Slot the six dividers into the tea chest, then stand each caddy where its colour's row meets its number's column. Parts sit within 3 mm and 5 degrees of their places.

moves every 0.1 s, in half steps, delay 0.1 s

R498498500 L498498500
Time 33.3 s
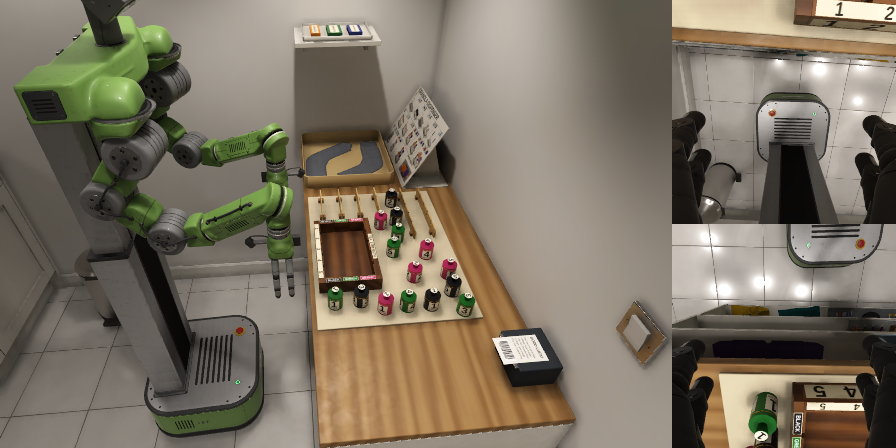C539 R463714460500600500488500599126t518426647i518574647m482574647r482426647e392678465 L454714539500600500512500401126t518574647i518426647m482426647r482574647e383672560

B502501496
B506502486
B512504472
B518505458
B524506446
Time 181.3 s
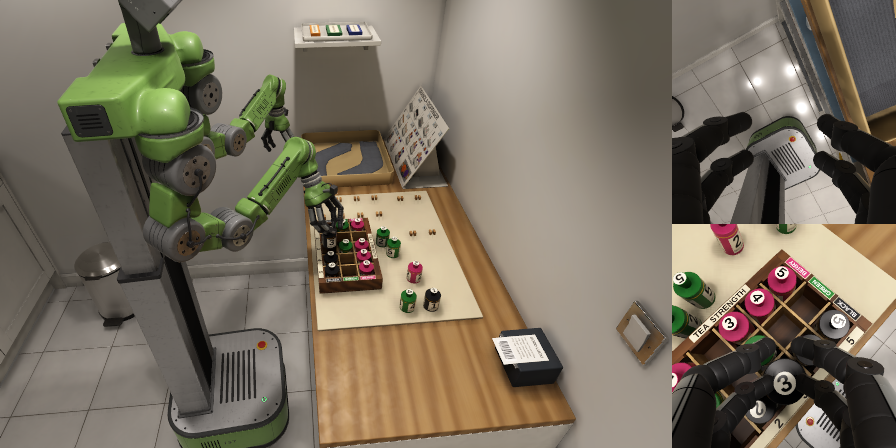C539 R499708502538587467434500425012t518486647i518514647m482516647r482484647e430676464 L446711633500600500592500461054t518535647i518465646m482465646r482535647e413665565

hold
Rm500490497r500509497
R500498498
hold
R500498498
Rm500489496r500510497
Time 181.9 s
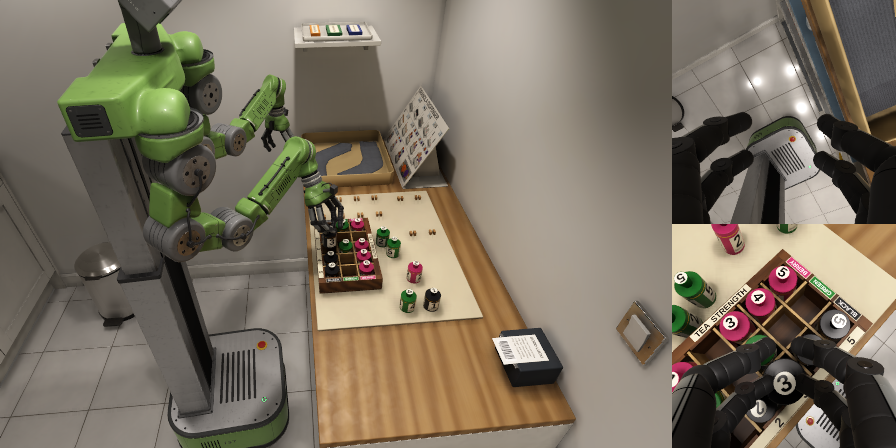C539 R499707502538587467435500424012t518486647i518514647m482516647r482484647e430676464 L446711633500600500592500461054t518535647i518465646m482465646r482535647e413665565

hold
hold
R497504496
R495510495m500488496r500511496
R497518495
R497526496
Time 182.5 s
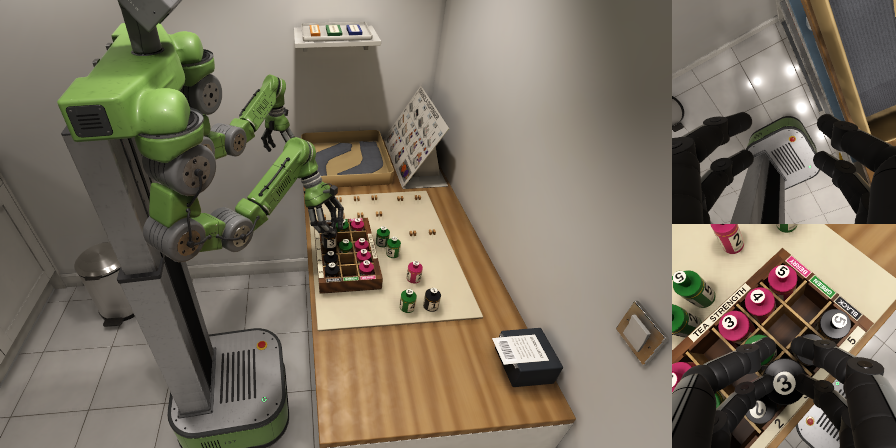C539 R499708502538587467435500424012t518486647i518514647m482516647r482484647e430677463 L446711633500600499592500461054t518535647i518465646m482465646r482535647e413665565

R498534498r500512496
R498540498m500488495
R500538498m500487495
R500534498
R497528496r500513495
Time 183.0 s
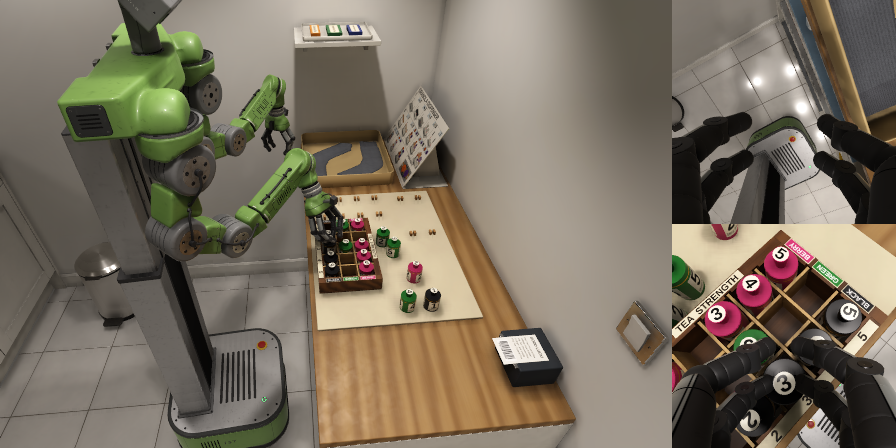C539 R499718502538587467435500424012t518486647i518514647m482515647r482484647e429682462 L446711633500600500592500461054t518535647i518465646m482465646r482535647e413665565

R497520496
R498510498m500487495
Rr500514495
Rm500486495
hold
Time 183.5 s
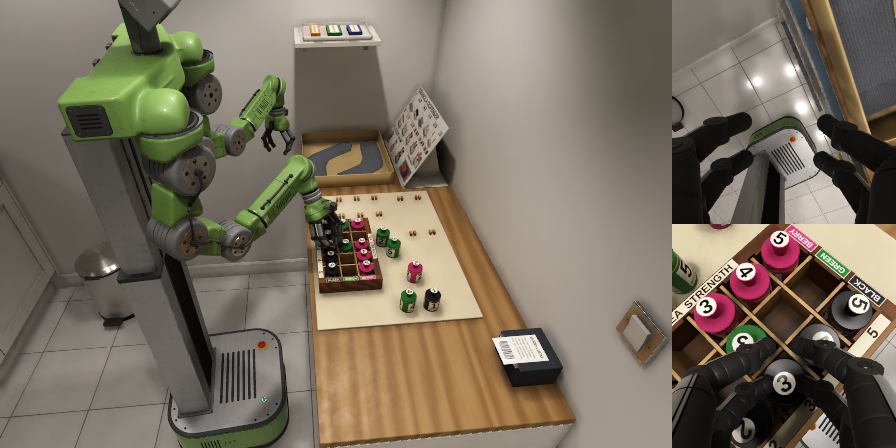C539 R498722502538587467435500424012t518486647i518514647m482515647r482484647e429684462 L446711633500600500592500461054t518535647i518465646m482465646r482535647e413665565

Rt500497500i500503500m500488495r500512495
Rt500491500i500509500m500495496r500505496
R500498498t500486500i500514500m500502496r500498496
Rt500483500i500517500m500510497r500489497
Rt500487500i500514500m500515499r500485499
R497496496m500516501r500484501
R497492496m500512503r500489503
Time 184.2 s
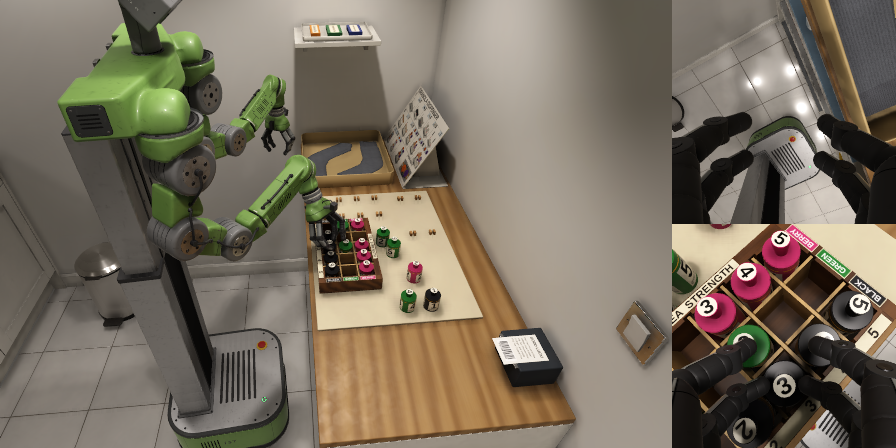C539 R499722502538587467435500424046t518468647i518530647m482523644r482476644e429683462 L446711633500600499592500461054t518535647i518465646m482465646r482535647e413665565

R499480496
R507468495500496500500
R532472488500490500500
R557484481500482500500
R577492475500474500500
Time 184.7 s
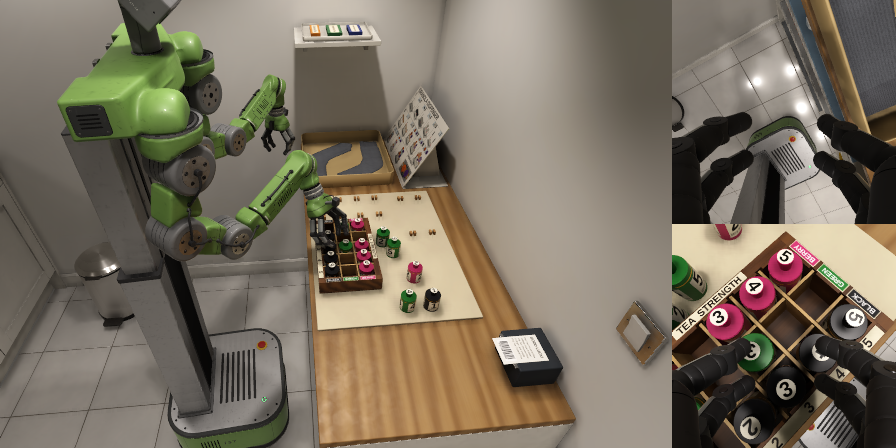C539 R502717500539587469437500422053t518465647i518534647m482535647r482465647e430682462 L446711633500600499592500461054t518535647i518465646m482465646r482535647e413665565

R586494471500468500500
R580496472500464498500
R571496476502462498500
R563498477502462498500
R561498478502462498500
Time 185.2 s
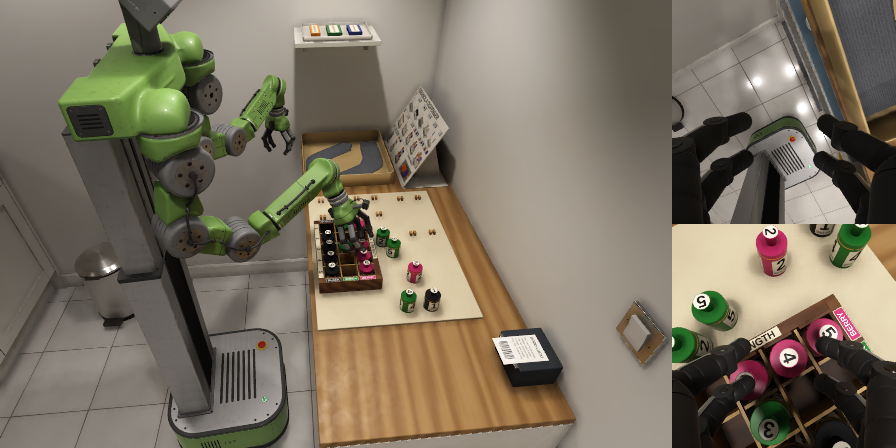C539 R523716494546587481462499407053t518465647i518534647m482535647r482465647e436683460 L446711633500600500592500461054t518535647i518465646m482465646r482535647e413665565

R559498478502462498500
R559498478500462500500
R561500478500462500500
R563500477502462498500
R568500474502464498500
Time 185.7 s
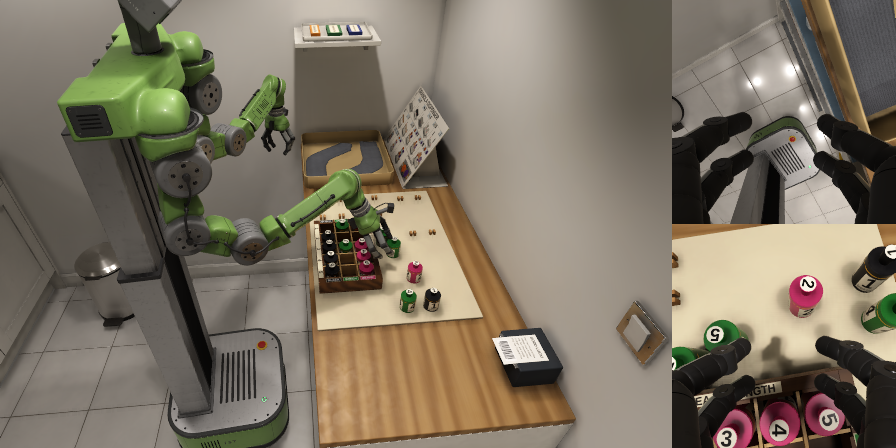C539 R540716489549587498496500400053t518465647i518534647m482535647r482465647e442683458 L446711633500600500592500461054t518535647i518465646m482465646r482535647e413665565

R576500473500464498500
R584502471500466500500
R584506471502470500500
R565510477502478498500
R536512487500488498500
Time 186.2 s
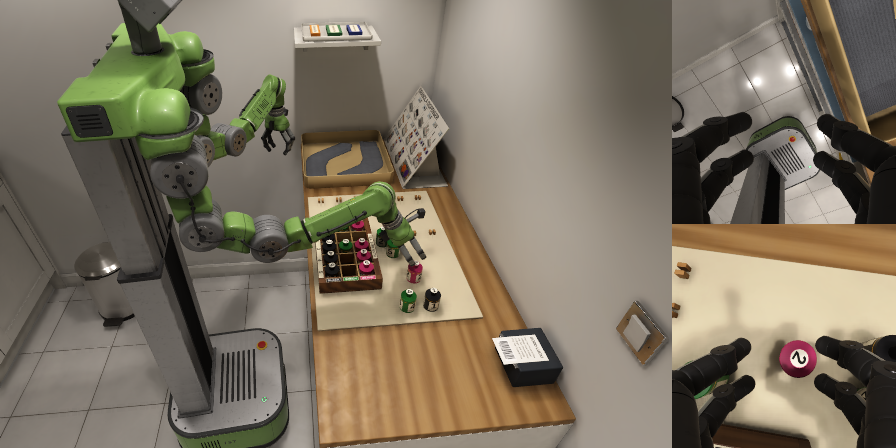C539 R561717483547587514528500404053t518465647i518535647m482535647r482465647e458678456 L446711633500600500592500461054t518535647i518465646m482465646r482535647e413665565

R511508494
R500502498
hold
hold
hold
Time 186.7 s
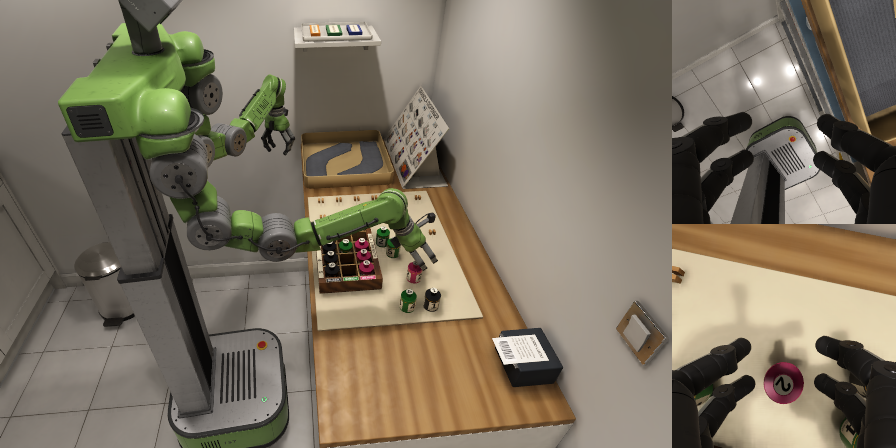C539 R566719481547587516533500406053t518465647i518535647m482535647r482465647e462676455 L446711633500600500592500461054t518535647i518465646m482465646r482535647e413665565

hold
R496512499t500506500i500494500m500494500r500506500
R493524497t500511500i500489500m500489500r500511500
R493524497t500512500i500488500m500488500r500512500
R496516499t500513500i500487500m500488500r500512500
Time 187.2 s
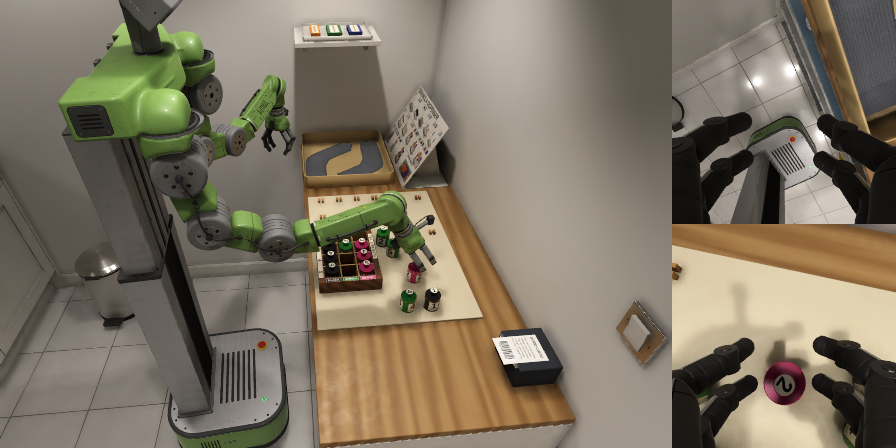C539 R565722482547587516533500406044t518470647i518530647m482531647r482470647e461677455 L446711633500600500592500461054t518535647i518465646m482465646r482535647e413665565

Rt500511500i500488500m500488500r500512500
Rt500504499i500494499m500495499r500505499
Rt500503498i500493497m500491497r500509497
Rt500502498m500494497
R499500496t500502499
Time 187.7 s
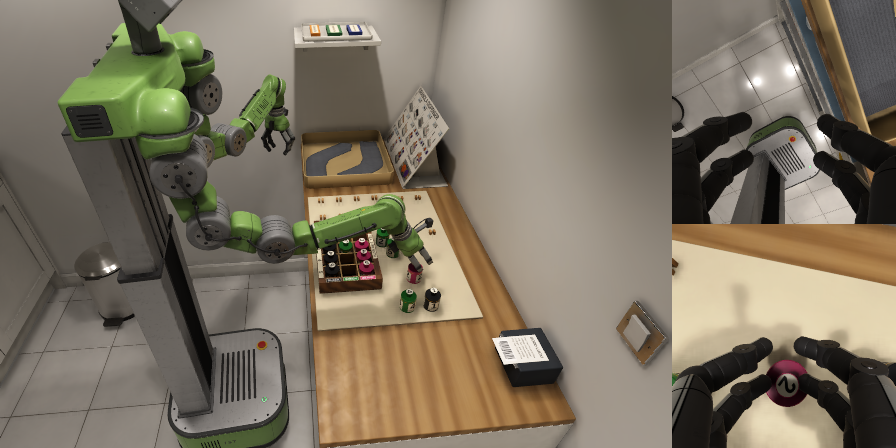C539 R565724482547587516533500406016t518483646i518516646m482519647r482480647e460678455 L446711633500600500592500461054t518535647i518465646m482465646r482535647e413665565

Rt500504499i500496499m500493498r500506498
Rt500503500
R498492498
R493478504502502500500i500499500
R486464511502506500500
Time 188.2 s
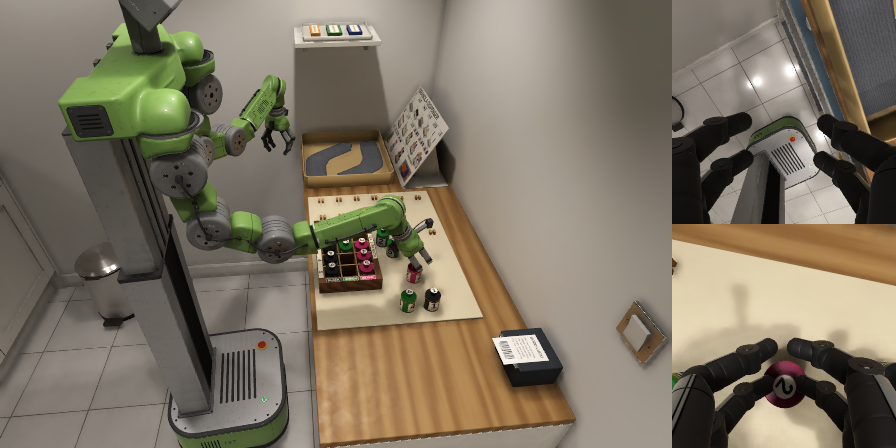C539 R565724482547587516533500406006t518488645i518510644m482516645r482484645e460678455 L446711633500600500592500461054t518535647i518465646m482465646r482535647e413665565

R465458527500514500500
R444454546500522500500
R435456554500530500500
R435460554500534500500
R441466550500536500500
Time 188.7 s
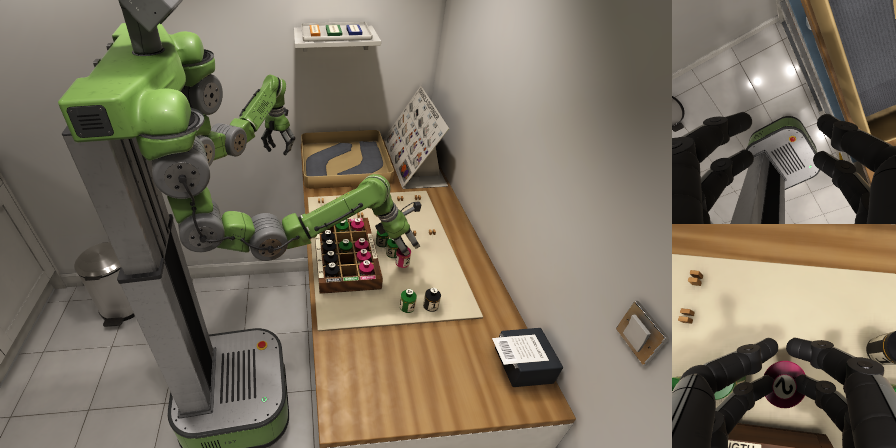C539 R555713490550586509518500402006t518488645i518510644m482516645r482484645e454679459 L446711633500600500592500461054t518535647i518465646m482465646r482535647e413665565

R446472545500536502500
R449474543500536502500
R447474543500536502500
R442474548500536500500
R437480553500534500500
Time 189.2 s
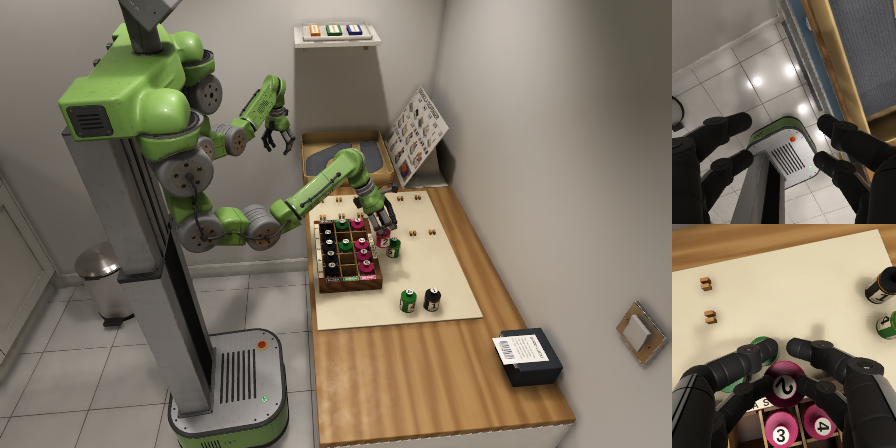C539 R541706503550586493485501401006t518488645i518510644m482516645r482484645e449677467 L446711633500600500592500461054t518535647i518465646m482465646r482535647e413665565

R434490556498532502500
R435502554500526502500
R454518538500518500500
R475528517500512500500
R491520504500506502500
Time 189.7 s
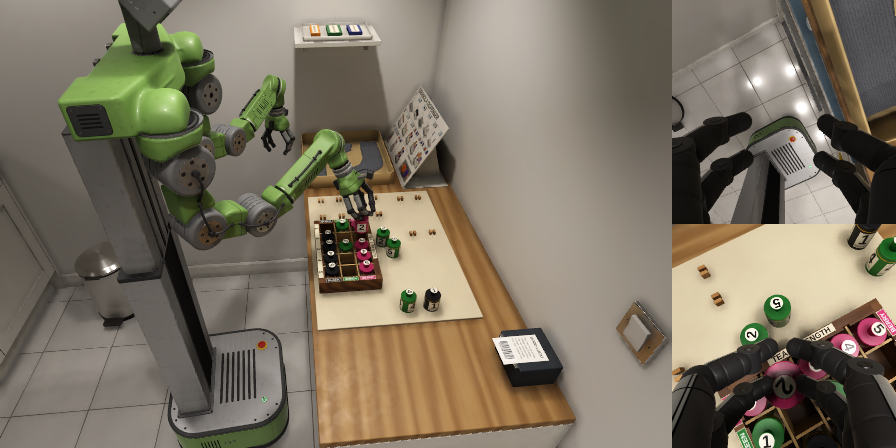C539 R525705516546586480460500409006t518488645i518510644m482516645r482484645e445674475 L446711633500600499592500461054t518535647i518465646m482465646r482535647e413665565

hold
hold
hold
R500502498
R500508498
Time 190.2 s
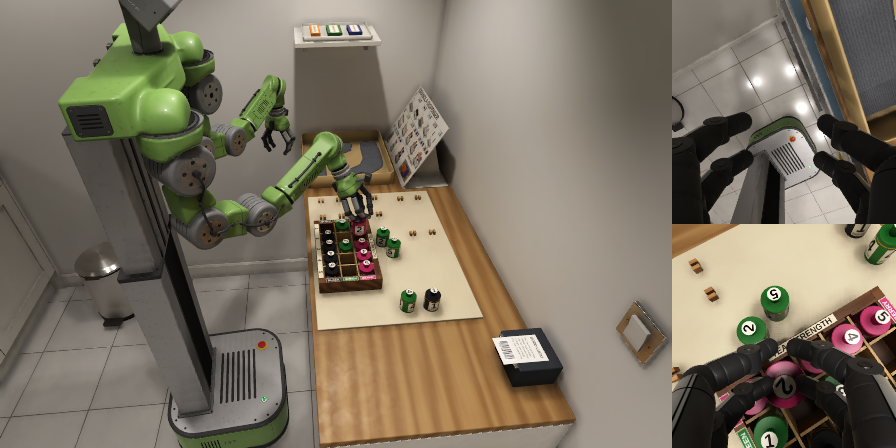C539 R524708517545587478457500410006t518488645i518510644m482516645r482484645e445675476 L446711633500600500592500461054t518535647i518465646m482465646r482535647e413665565

R500518498
R499526496
R499534496
R497538496
R498540498
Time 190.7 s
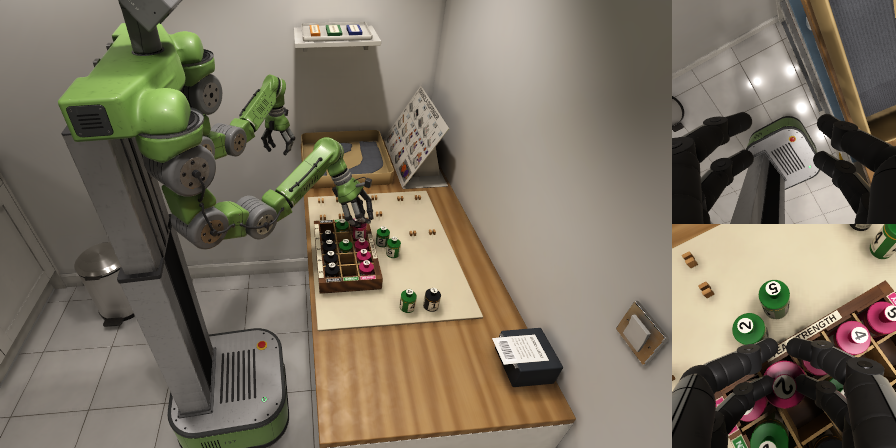C539 R524712517545587478457500410006t518488645i518510644m482516645r482484645e445677476 L446711633500600500592500461054t518535647i518465646m482465646r482535647e413665565

R498536498
R500528498
R500520498
hold
R497502496
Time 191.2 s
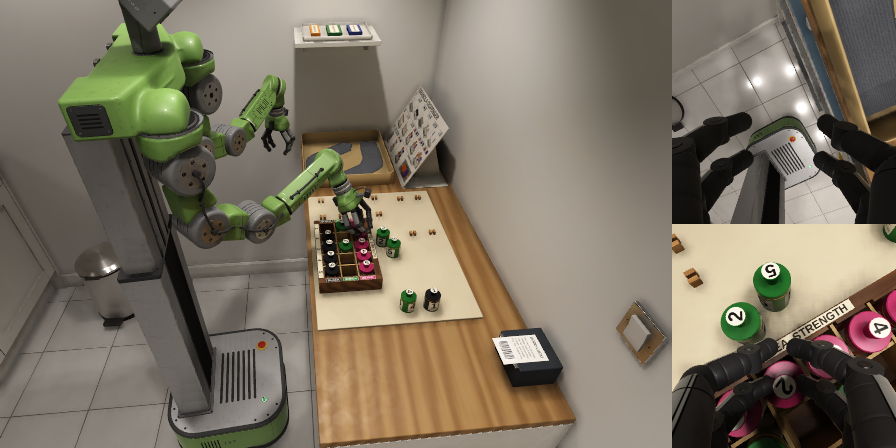C539 R525722517545587478457500410006t518488645i518510644m482516645r482484645e444680475 L446711633500600500592500461054t518535647i518465646m482465646r482535647e413665565

hold
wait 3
R498498498t500498500i500502501m500497499r500503499
R498496498t500489501i500511502m500505500r500495500
Rt500481501i500521502m500515501r500485501
Rt500480501i500523502m500518501r500482501
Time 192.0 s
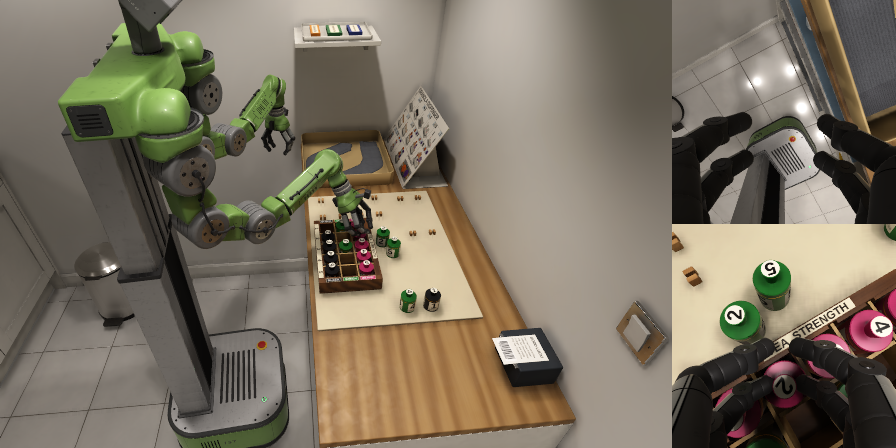C539 R524722517545587479457500410017t518482646i518515645m482518645r482482645e444680475 L446711633500600500592500461054t518535647i518465646m482465646r482535647e413665565

R499496496
R499492496
R498482498i500503500
R502472500
R516472501500496500500
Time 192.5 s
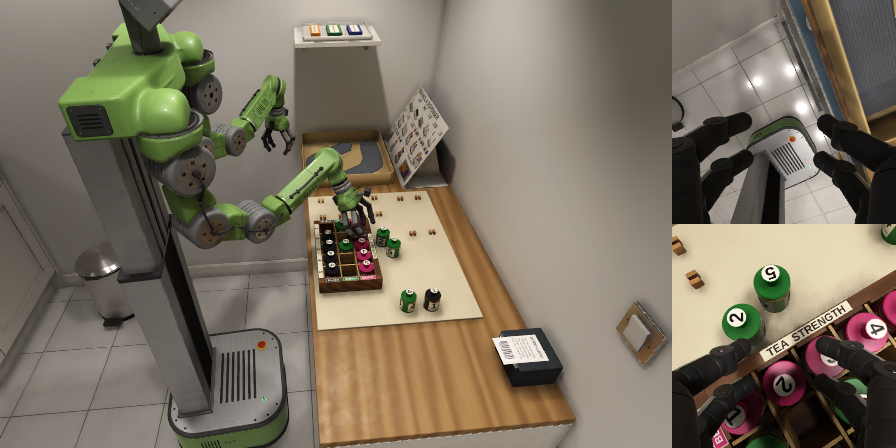C539 R524720517545587479457500410053t518465646i518535647m482535646r482466646e444679475 L446711633500600500592500461054t518535647i518465646m482465646r482535647e413665565

R533480504500490500500
R551488510500480500500
R562496512500474500500
R566500514502472498500
R564504512502476498500
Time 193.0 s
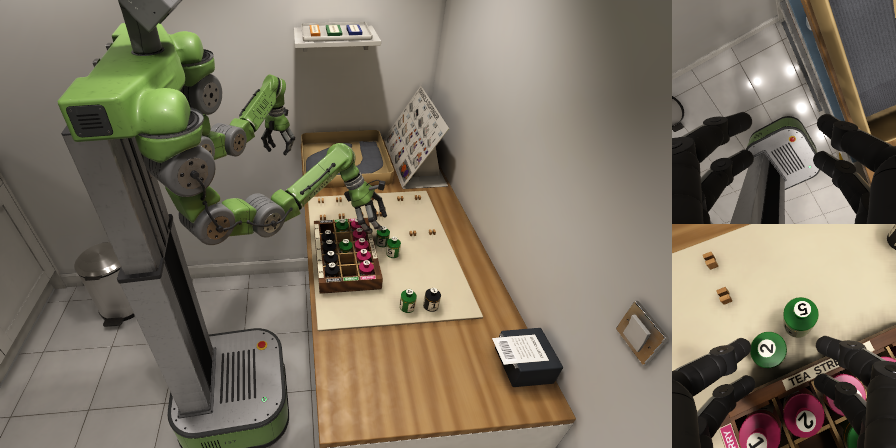C539 R537717520547587485471499404053t518465646i518535647m482535646r482465646e450676477 L446711633500600500592500461054t518535647i518465646m482465646r482535647e413665565

R542508508502484500500
R521510502502492500500
R506508499
hold
hold
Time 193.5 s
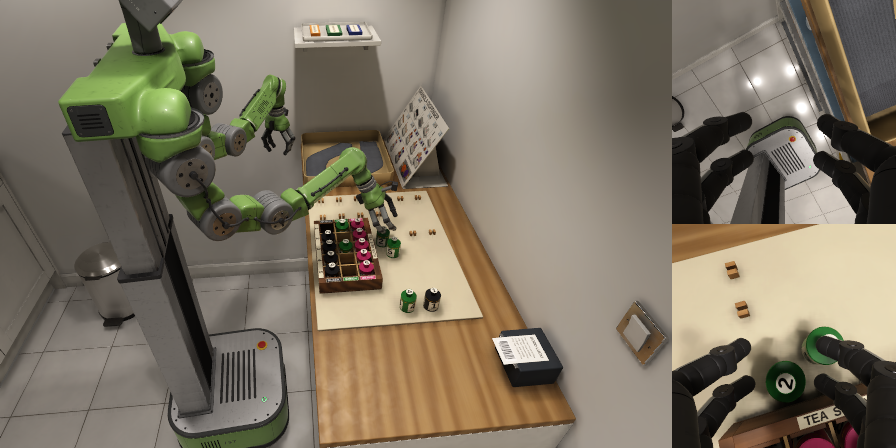C539 R545719522549587491481500402053t518465646i518535647m482535646r482465646e456674478 L446711633500600500592500461054t518535647i518465646m482465646r482535647e413665565

hold
R498512498t500502500i500497500m500497500r500502500
R495526497t500508500i500492500m500492500r500508500
R495524497t500511500i500488500m500488500r500512500
R497514496t500511500i500488500m500488500r500512500
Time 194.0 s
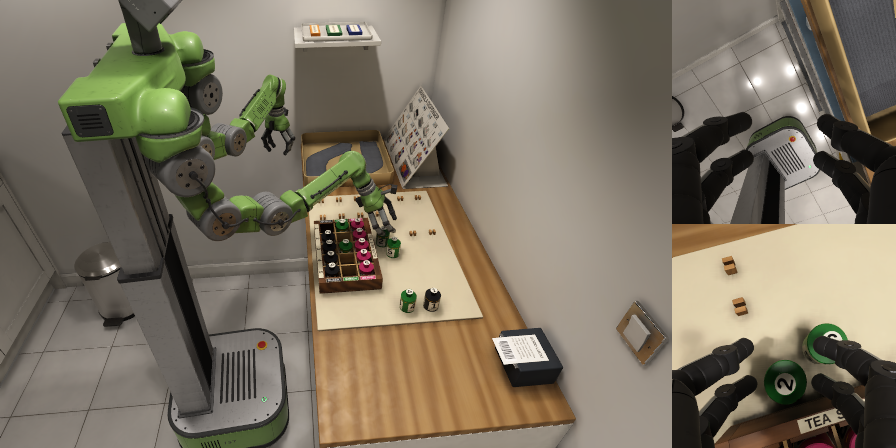C539 R545723522549587491481500402045t518470646i518531647m482531647r482469646e455675478 L446711633500600500592500461054t518535647i518465646m482465646r482535647e413665565

R498506498t500511500i500488500m500488500r500512500
Rt500506500i500495500m500495500r500505500
Rt500504499i500494498m500494498r500506498
Rt500505498i500491497m500490497r500509497
R500498498
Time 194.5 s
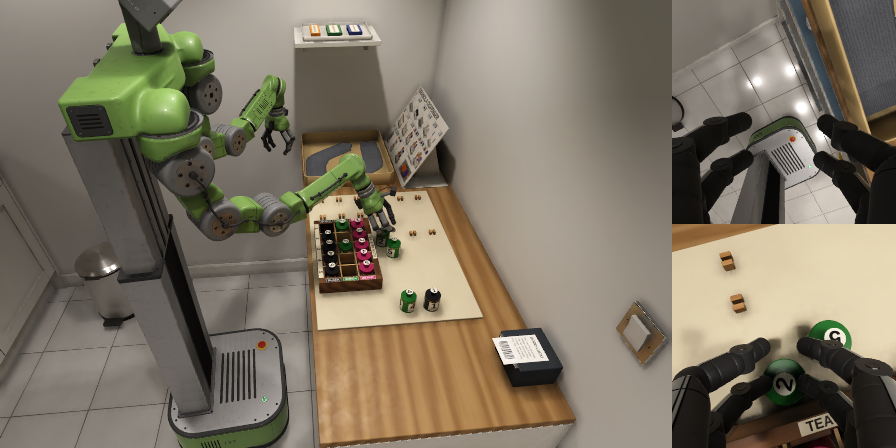C539 R545724522549587491481500402020t518482646i518518646m482518646r482482646e455676478 L446711633500600500592500461054t518535647i518465646m482465646r482535647e413665565

Rt500504499
hold
R497492496
R497474496
R497452496
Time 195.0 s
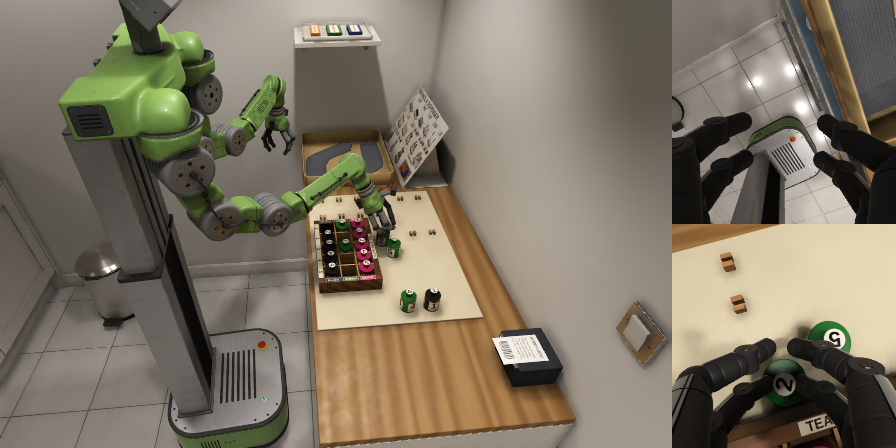C539 R545723522549587491481500402008t518487644i518511644m482516646r482484645e455676478 L446711633500600500592500461054t518535647i518465646m482465646r482535647e413665565

R489428496500504500500
R476416494500508500500
R451422491500514500500
R424440486500518500500
R407462484500520500500
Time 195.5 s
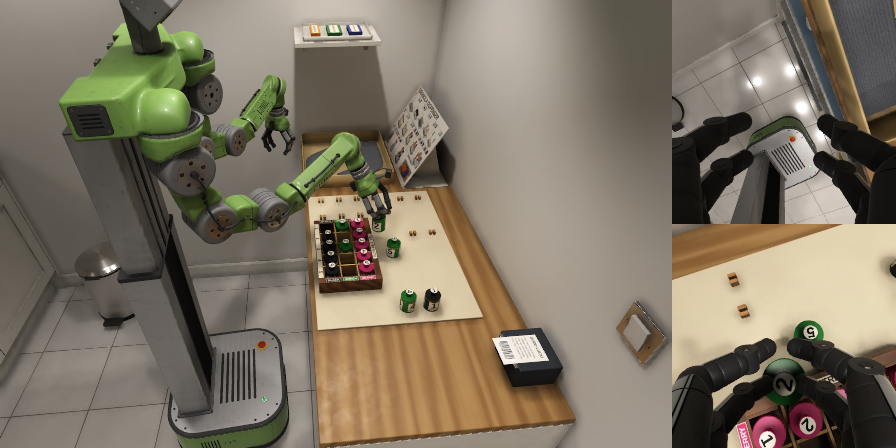C539 R540706521549587488476501403008t518487644i518511644m482516646r482484645e453672478 L446711633500600499592500461054t518535647i518465646m482465646r482535647e413665565

R401482483498522500500
R401500483498520502500
R411514485498516502500
R441528489498512502500
R468534494498508500500
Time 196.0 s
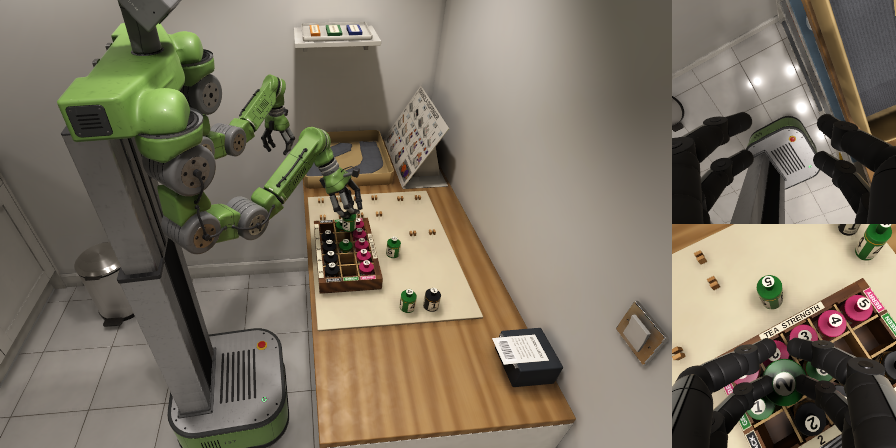C539 R513703517546586480459501409008t518487644i518511644m482516646r482484645e440675473 L446711633500600499592500461054t518535647i518465646m482465646r482535647e413665565

R487524496
R495508497
hold
hold
hold
